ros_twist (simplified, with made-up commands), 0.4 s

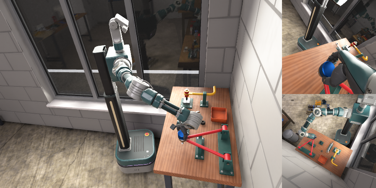R 404 -533 114, -2 -1 -100, -24 97 0, 51, tips 14 13 124, 24 79 125, 6 79 125, -10 40 59, -21 40 54. Base. Camera 287 -1335 1010, -8 81 -58, 99 0 -14

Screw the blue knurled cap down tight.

twist: {linear: {x: 0.000, y: 0.002, z: -0.003}, angular: {x: -0.02, y: 0.00, z: -1.83}}
gripper: {position: 0.036}
thumb: {thumb_x: 0.001, thumb_y: 0.007, thumb_z: -0.002}
index: {index_x: -0.001, index_y: -0.007, index_z: -0.001}
middle: {middle_x: 0.000, middle_y: -0.008, middle_z: -0.003}
ring: {ring_x: -0.001, ring_y: 0.003, ring_z: -0.006}
little: {little_x: 0.000, little_y: 0.001, little_z: -0.004}
cmd_vel: {linear: {x: 0.000, y: 0.000}, angular: {z: 0.000}}
